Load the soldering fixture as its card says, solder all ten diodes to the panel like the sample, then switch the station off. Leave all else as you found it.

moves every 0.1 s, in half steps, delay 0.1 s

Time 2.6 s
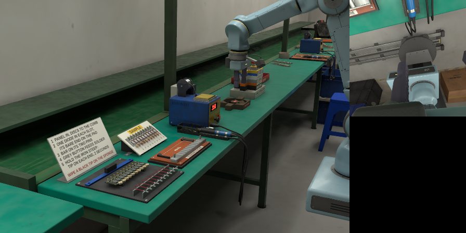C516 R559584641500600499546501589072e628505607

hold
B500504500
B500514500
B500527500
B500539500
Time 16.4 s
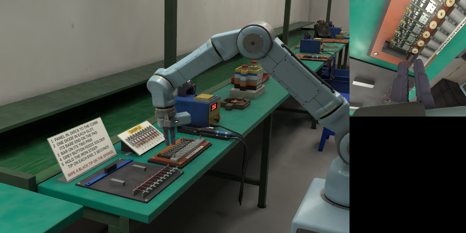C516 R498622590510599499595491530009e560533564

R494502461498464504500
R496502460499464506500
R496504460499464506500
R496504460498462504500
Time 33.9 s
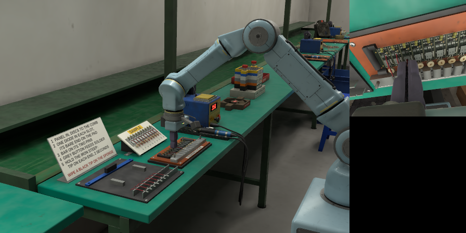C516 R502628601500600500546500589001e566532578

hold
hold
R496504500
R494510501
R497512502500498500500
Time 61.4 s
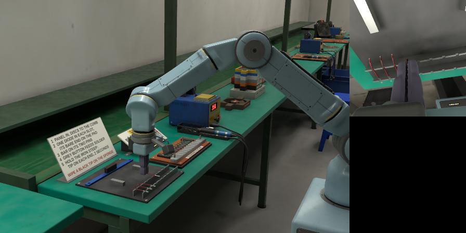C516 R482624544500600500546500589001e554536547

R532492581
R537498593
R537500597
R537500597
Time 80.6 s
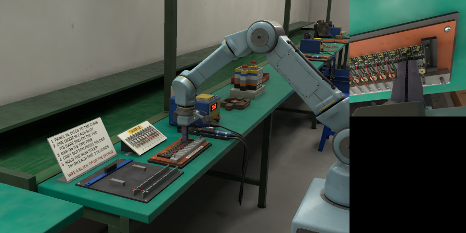C516 R513630623499600500545501590001e571534589

hold
R500502500500500500510
R500500500500500500503
hold
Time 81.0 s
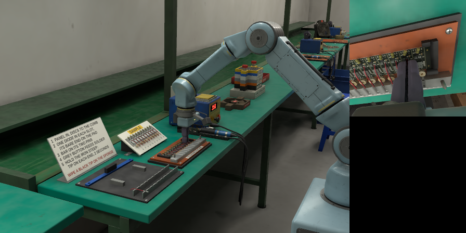C516 R513631623499600500545501589011e571534589

hold
hold
hold
hold
hold
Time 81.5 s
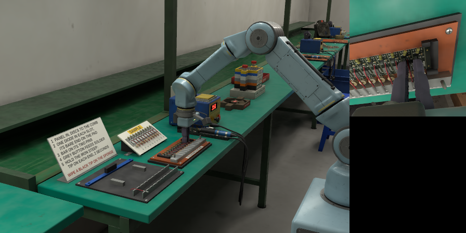C516 R513631623499600500545501589008e571534589

R499488498
R497478495
R492480479
R484488460
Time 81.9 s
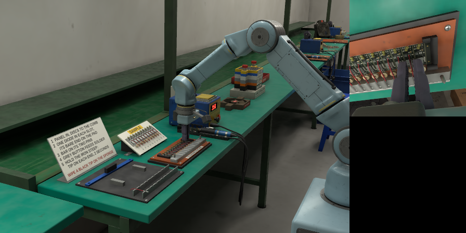C516 R512628621499600500545501589008e571533587

R475494433
R465498411
R460500402
R460500398
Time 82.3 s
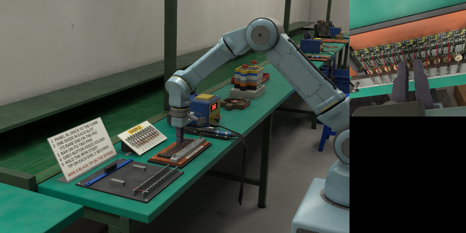C516 R505627604499600500545501589008e568531578

R461500397
R461500397
R461500400
R460502398
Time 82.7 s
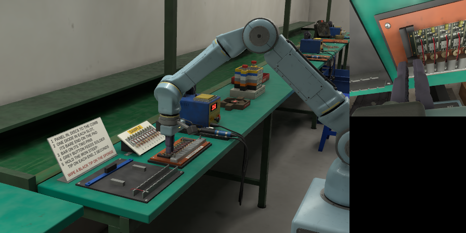C516 R498627584499600500545500589008e564531569

R459502396499502498500
R461500400
R460500398500500500500
R460500398
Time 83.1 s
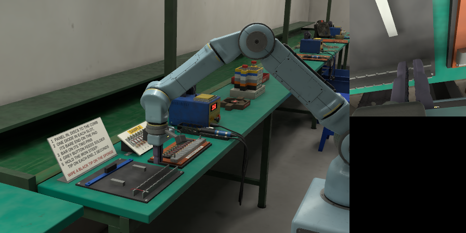C516 R489627561500600499545500589008e558533557

R461502397
R461500397
R462502401
R463500407
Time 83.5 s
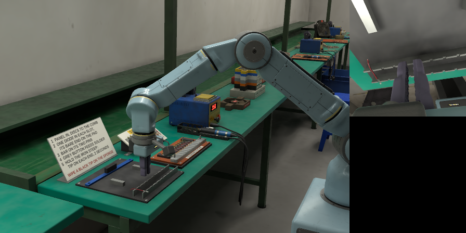C516 R480627536500600500545500589008e552540542

R474500432
R483500458
R491500482
hold
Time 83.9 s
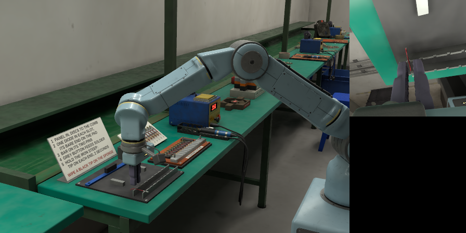C516 R475627525500600500545500589008e549544536

hold
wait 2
R495508503
R490518506
R492520505
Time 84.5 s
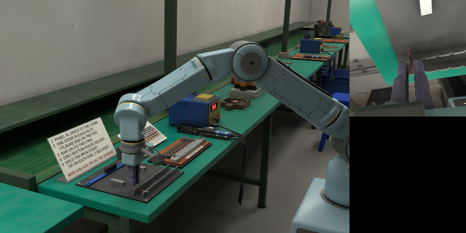C516 R475628526500600499545500589008e549544536

R497516502
R499510503
R500504504
hold
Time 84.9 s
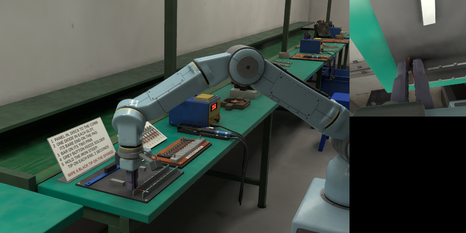C516 R474631526500600499545500589008e547547537

hold
R500500500500500500492
hold
hold
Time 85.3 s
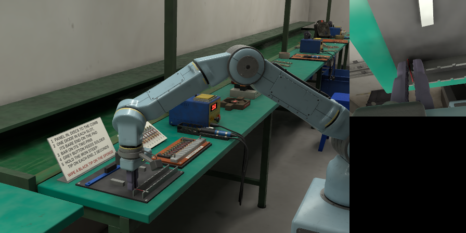C516 R474631527500600499545500589004e547547537

hold
hold
hold
hold
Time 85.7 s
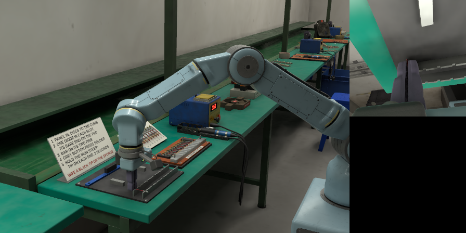C516 R474631527500600499545500589001e547546537

hold
R501486502
R502470503
R509462518
R516466537
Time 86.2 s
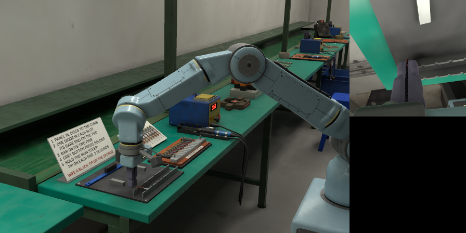C516 R474627527500600499545501589001e549543538

R527478566
R534492585
R540498598
R542500597
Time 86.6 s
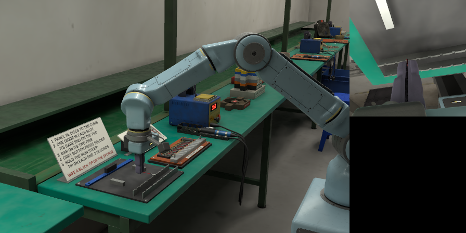C516 R480623540500600499545501589001e553538544

R543500598
R543500598e529478557
R541498599
R541500599
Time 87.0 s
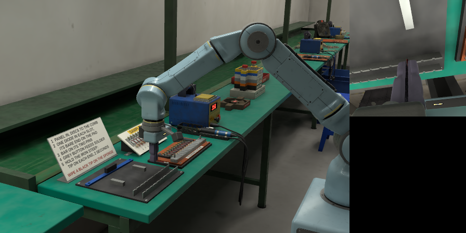C516 R489623562500600499545501589001e559532556

R542500597
R542500597
R542500597
R540498598
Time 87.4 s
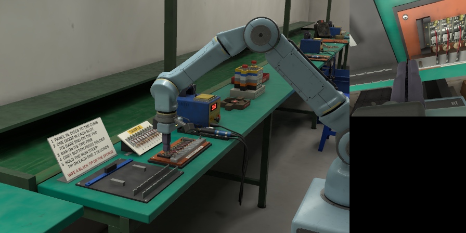C516 R498623584500600499545501589001e565529567

R542500597
R543500598
R543500598
R541502595
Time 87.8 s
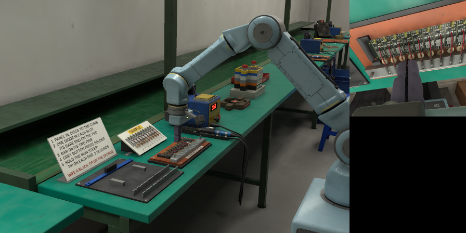C516 R507623605500600499545501589001e570529578

R534504585
R527508570501502502500
R518520543
R509526518
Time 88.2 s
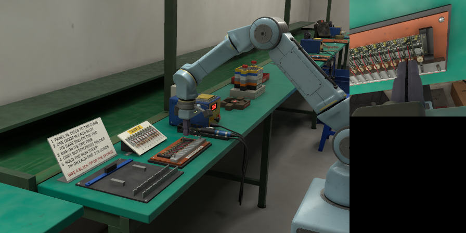C516 R514624624499600500546501589001e574531587

R502518503
hold
R500500500
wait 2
R497504502500498500500
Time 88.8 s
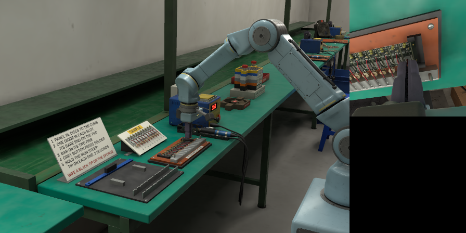C516 R515628626499600500546501589001e573533589

R494510501500496500500
R494512501
R497510502
R498510501
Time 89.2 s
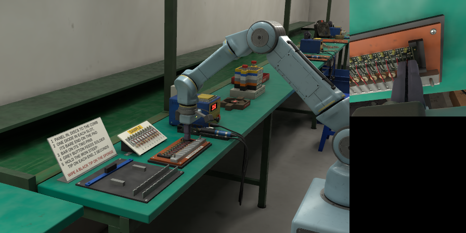C516 R514630627499600500544501590001e572534590

R500508500
hold
R500502500500500500510
R500502500500500500503
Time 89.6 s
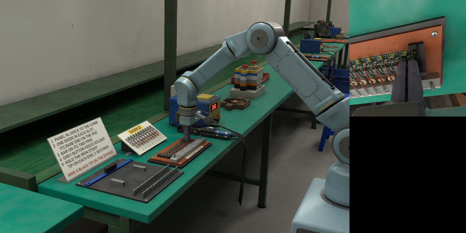C516 R514631627499600500544501590002e572535591

hold
hold
hold
hold
R499488498
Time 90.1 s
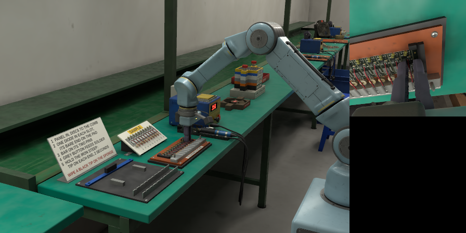C516 R514631627499600500544501590008e572535591

R497476495500500500540
R487474482500500500540
R470482467501500502540
R451488444503500505540
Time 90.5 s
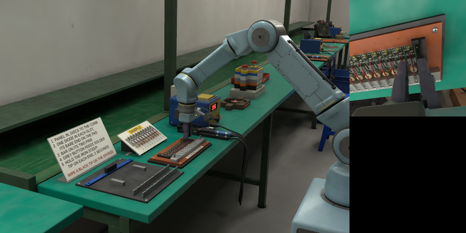C516 R513627625499600500544501590019e572533589

R437488426504500507530
R429492417503502508500
R426494416503502508500
R426498416505500508500
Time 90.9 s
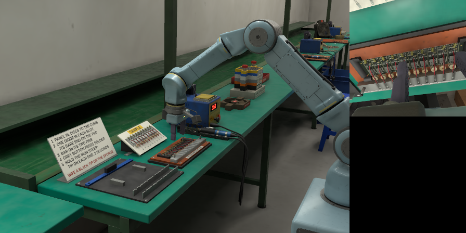C516 R500625610494600502545501589062e567533580

R427500418505500508500
R426502416503502508500
R426502416503502508500
R428502415505500508500
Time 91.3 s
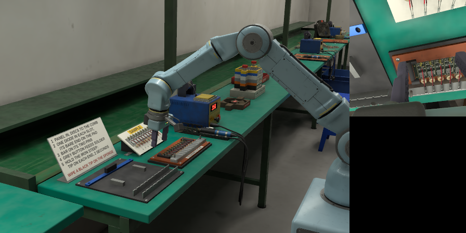C516 R484624592489599505546501589062e559536569

R428502415505500508500
R428502415503502508500
R427502418503502508500
R430502419505500508500
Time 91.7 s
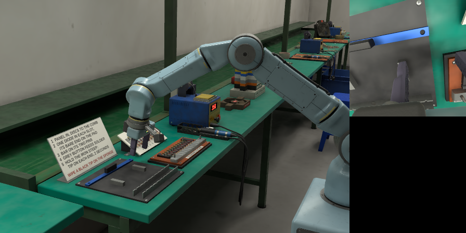C516 R469625573483598508547501589062e551542557

R433502424504500507500
R451502444503500505500
R470502467
R487500482499500503500
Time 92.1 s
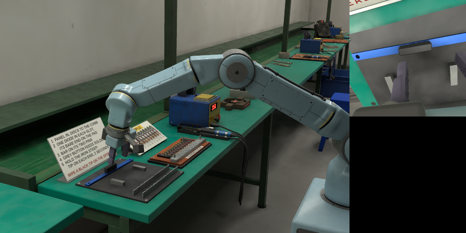C516 R454625557479597511547500588062e543553546

hold
hold
hold
hold
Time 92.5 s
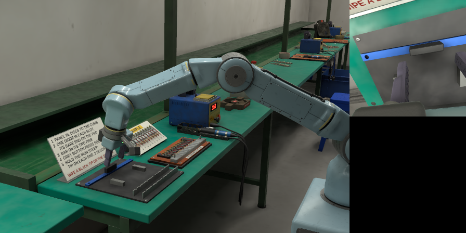C516 R453625555478597511547501588062e543553546

R493508504500502500500
R488518507503504501500
R488526510
R489524509500502500500
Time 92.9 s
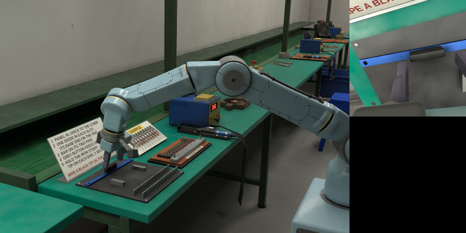C516 R451629556478597512548500588062e541557546

R496522509
R501516506
R502506503
R500504500
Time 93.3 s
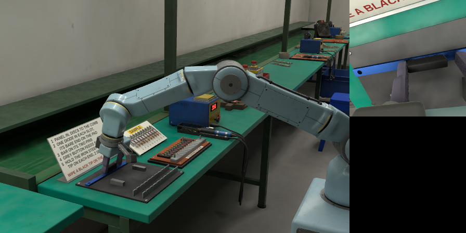C516 R451632558478597512549500587062e540559547

hold
R500500500501500502478
hold
R500500500500500500500
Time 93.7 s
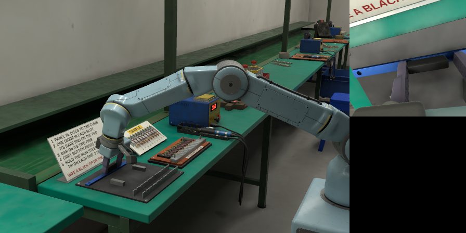C516 R451632558477597513549500587056e540559546

hold
hold
hold
hold
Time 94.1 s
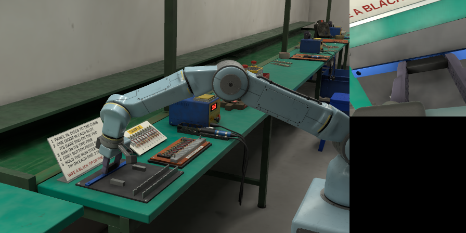C516 R451632558477597513549500587049e540559546

hold
R500484500
R503466501
R511446507
R525438517
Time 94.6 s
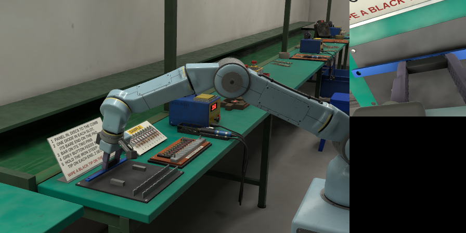C516 R451627558477597512549500587049e541557546

R548452536
R571476550500498500500
R583492557
R589496560e559432541
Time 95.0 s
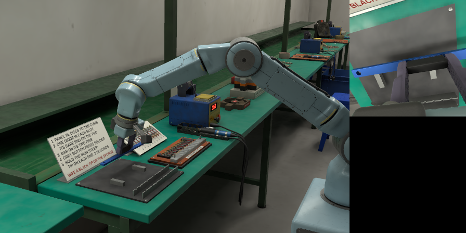C516 R466619568477596512548500588049e552539552

R590500561499498498500
R590500561
R590498561500498500500
R590498561500498500500
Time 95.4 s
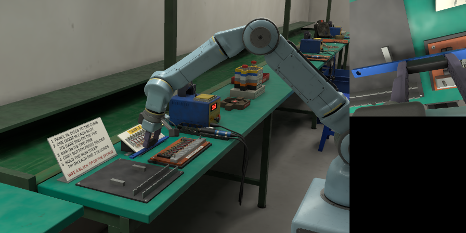C516 R483619580477597512547501588049e562530559

R590498561500498500500
R588500561
R578506557500498500500
R566514548
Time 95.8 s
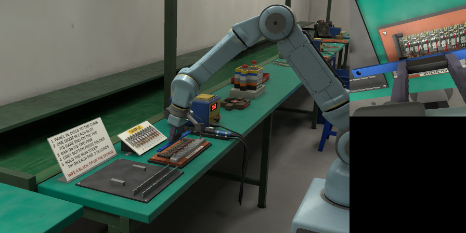C516 R502619594476596512546501589049e574521566

R546516535
R529512524
R515508512
hold
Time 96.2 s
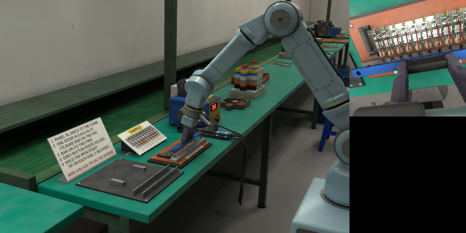C516 R511622601476596512546501589049e580519572

hold
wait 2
R500506500
R502512499502500499500
R502516499
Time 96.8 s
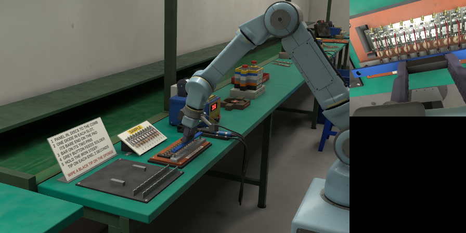C516 R512623601476596512546500589049e579520572

R500514500
R500514500
R500514500
hold
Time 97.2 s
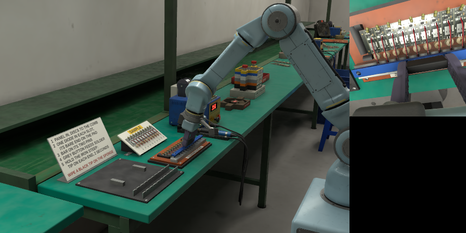C516 R512626601476596512546500589049e577521572

hold
hold
R500500500500500500513
hold
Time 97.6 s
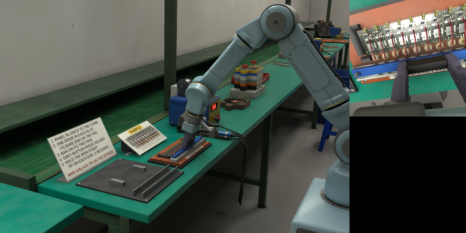C516 R512627601476596512546500589050e577521572

hold
hold
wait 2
R497496495
R495486492
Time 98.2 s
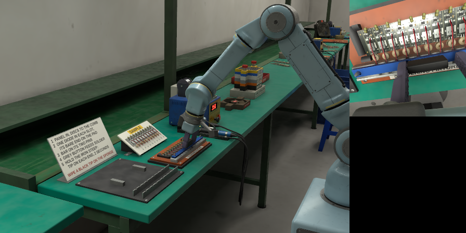C516 R512627601476596512546500589062e577521572

R496466493
R498454501500500500510
R508464521498500497500
R519484545496500493500
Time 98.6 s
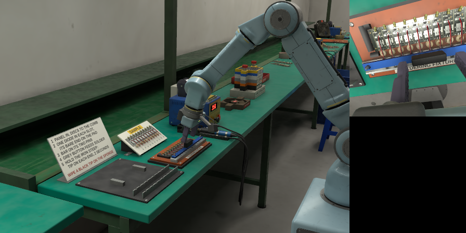C516 R511620600477596512545500589066e581518571

R527502570493500488500
R535514589492500484500
R539518600492500484500
R541516599492500484500
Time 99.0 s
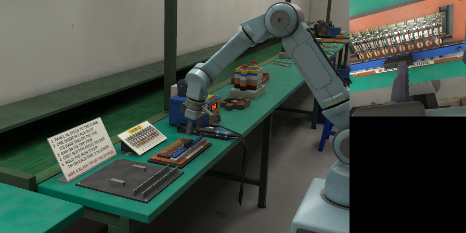C516 R518620617486599507545500589072e582523583

R538516594492500484500
R535516589492500484500
R527512566494500490500
R517506542496500493500
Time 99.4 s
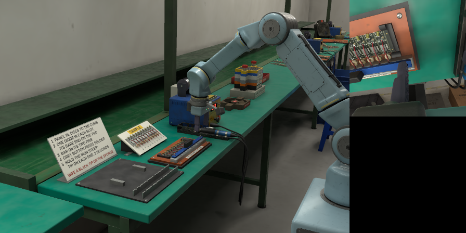C516 R525623635497600502545500589072e581529593

R507502519
R501502506
hold
hold
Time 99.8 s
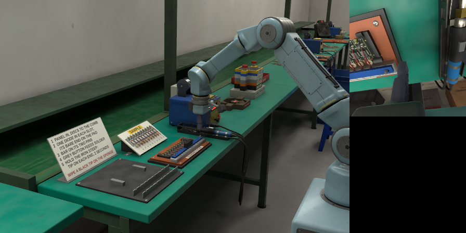C516 R527624641500600500545500589072e581531596

hold
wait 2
R499512503
R498522504
R498524504
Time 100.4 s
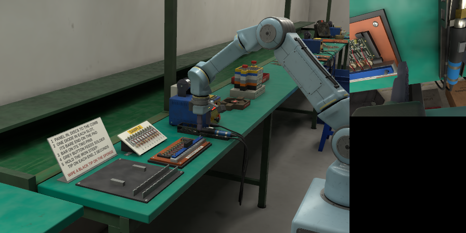C516 R527625641500600500545500589072e580532597

R498518501
R500510500
hold
hold
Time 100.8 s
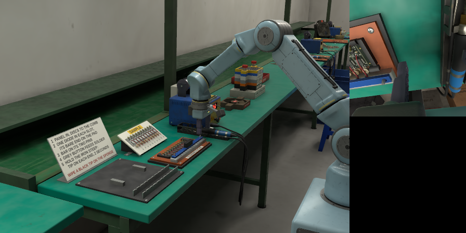C516 R527629641500600500545500589072e579534598

hold
hold
hold
hold
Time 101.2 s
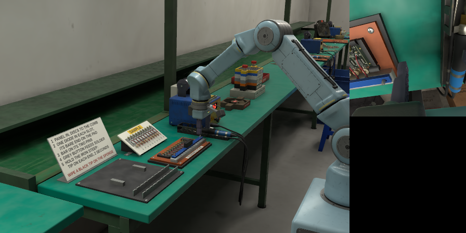C516 R527629641500600500545500589072e579534598

hold
hold
hold
hold
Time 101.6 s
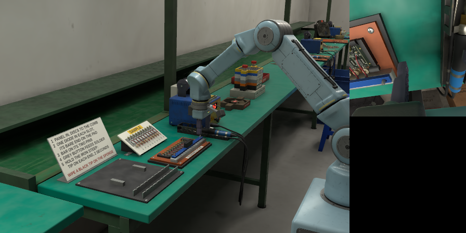C516 R527629641500600500545500589072e579534598

hold
hold
hold
hold
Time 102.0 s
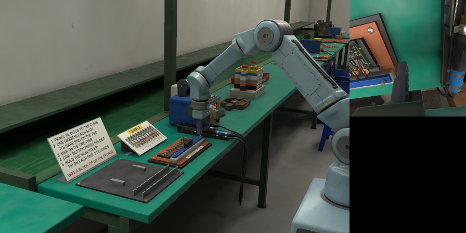C516 R527629641500600500545500589072e579534598

hold
hold
hold
hold
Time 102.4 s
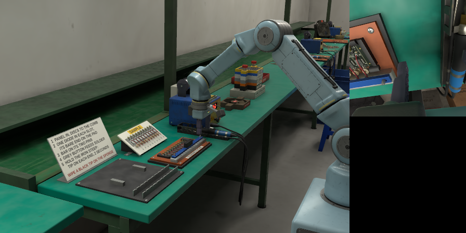C516 R527629641500600500545500589072e579534598

hold
hold
hold
hold
